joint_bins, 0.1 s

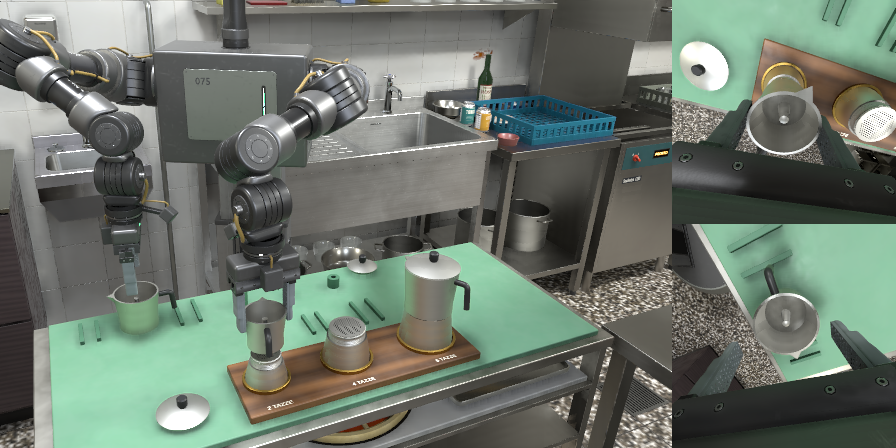R joints 111 14 -125 109 -56 10 -106, 488 -138 129, 0 0 -100, 95 30 0, 104. L joints 101 2 -122 49 -73 29 168, 666 154 160, -1 0 -100, -51 86 0, 73. Torso joints 838. Base. Camera 1518 295 727, -91 -3 -41, -4 100 3

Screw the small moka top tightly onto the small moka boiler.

128 128 128 128 128 128 128 241 126 128 129 129 129 125 131 144 128 128 128 128
